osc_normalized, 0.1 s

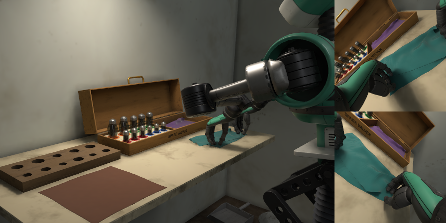R 481 -274 796, 0 1 -100, 99 11 0, 13, tips 15 30 125, 21 57 125, 4 58 125, -12 54 122, -28 59 110. L 465 -58 796, 1 0 -100, -100 -2 -1, 12, tips 15 -35 124, 21 -71 126, 4 -53 126, -13 -54 122, -28 -55 109. Base. Camera -275 1064 1209, 66 -72 -21, -73 -68 2

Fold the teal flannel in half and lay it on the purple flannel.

[0.000, 0.000, 0.000, 0.000, 0.000, 0.000, 0.84, 0.000, 0.000, 0.000, 0.000, -0.009, 0.000, 0.000, -0.010, 0.000, 0.000, -0.011, -0.003, -0.001, -0.010, -0.003, 0.000, 0.000, 0.000, 0.000, 0.000, 0.000, 0.89, 0.000, 0.000, 0.000, 0.000, 0.000, 0.000, 0.000, 0.010, 0.002, 0.000, 0.010, 0.000, 0.003, 0.013, 0.000, 0.000, 0.000, 0.000]
